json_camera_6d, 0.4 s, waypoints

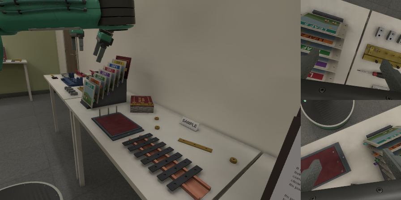R -271 -223 810, -43 85 31, -40 -49 78, 110. L -484 -343 1059, -6 95 31, -71 -26 66, 110. Base. Camera 395, 6 -95 -31
{"right": {"position": [-0.271, -0.223, 0.810], "rotation": [-0.810, -0.209, -0.548, -0.399, -0.489, 0.776], "gripper": 0.110}, "left": {"position": [-0.484, -0.343, 1.059], "rotation": [-0.705, 0.178, -0.686, -0.707, -0.259, 0.658], "gripper": 0.110}, "base": [0.000, 0.000, 0.000]}

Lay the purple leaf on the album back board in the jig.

{"right": {"position": [-0.264, -0.201, 0.847], "rotation": [-0.737, -0.529, -0.421, -0.072, -0.558, 0.827], "gripper": 0.110}, "left": {"position": [-0.484, -0.343, 1.058], "rotation": [-0.705, 0.179, -0.686, -0.707, -0.260, 0.658], "gripper": 0.110}, "base": [0.000, 0.000, 0.000]}
